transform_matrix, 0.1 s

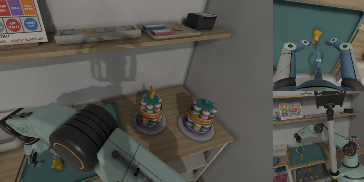R 454 453 124, 0 0 -100, 48 88 0, 42, tips 0 -29 147, 25 14 147, -25 14 147. Base. Camera 52 178 730, 72 -29 -63, -37 -93 0
matrix: -0.876 0.481 -0.003 0.454 0.481 0.876 0.002 0.453 0.004 0.000 -1.000 0.124; gripper: 0.042; thumb: 0.000 -0.029 0.147; index: 0.025 0.014 0.147; middle: -0.025 0.014 0.147
base: 0.000 0.000 0.000

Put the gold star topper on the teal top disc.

matrix: -0.876 0.482 -0.003 0.454 0.482 0.876 0.003 0.452 0.004 0.001 -1.000 0.116
